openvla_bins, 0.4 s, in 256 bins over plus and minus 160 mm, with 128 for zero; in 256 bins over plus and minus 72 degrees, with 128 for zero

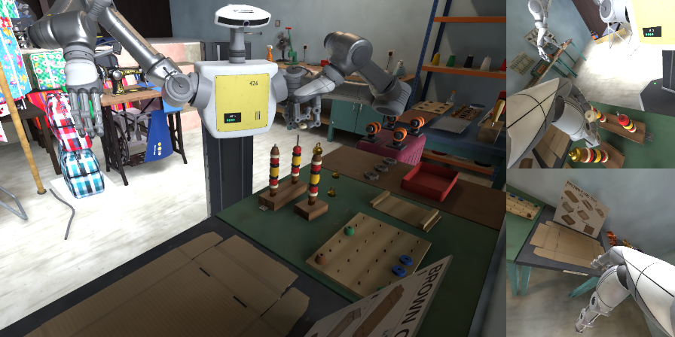R -378 -110 721, -1 89 45, 34 42 -84, 104, tips 9 -10 133, 25 112 135, 7 113 135, -11 113 131. L 140 -116 844, -1 90 43, 100 -1 5, 12, tips 16 -31 122, 18 -72 124, 7 -47 76, -11 -45 67. Base. Camera 1305, 1 -90 -44

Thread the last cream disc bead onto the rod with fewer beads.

128 128 128 128 128 128 255 128 128 128 128 128 128 128 128 128 128 128 128 127 133 146 127 130 128 21 128 128 128 128 128 128 128 128 128 128 128 128 128 128 128
